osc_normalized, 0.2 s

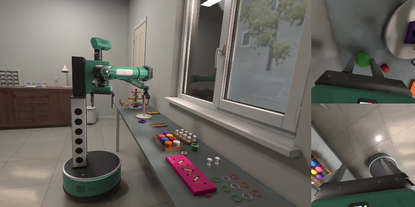R 79 -681 264, 1 -1 -100, -95 32 -1, 110. L 656 429 46, 1 0 -100, -98 22 -1, 46. Base. Camera 54 -1768 494, 31 93 -19, 95 -31 6

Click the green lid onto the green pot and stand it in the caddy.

[0.000, 0.000, 0.000, 0.000, 0.000, 0.000, -1.00, -0.004, -0.036, 0.315, -0.007, 0.008, 0.077, 0.38, 0.000, 0.000, 0.000]
